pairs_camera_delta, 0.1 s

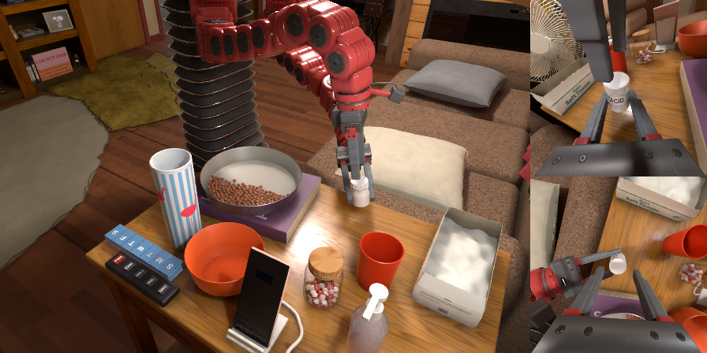R 201 -23 774, 20 85 49, -36 53 -77, 54. L 216 46 816, -1 82 -57, -98 12 18, 37. Camera 581, -1 -80 -59

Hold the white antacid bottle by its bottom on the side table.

R: position x=+1 y=+0 z=+0 | L: position x=+1 y=+0 z=-1 grip=-11
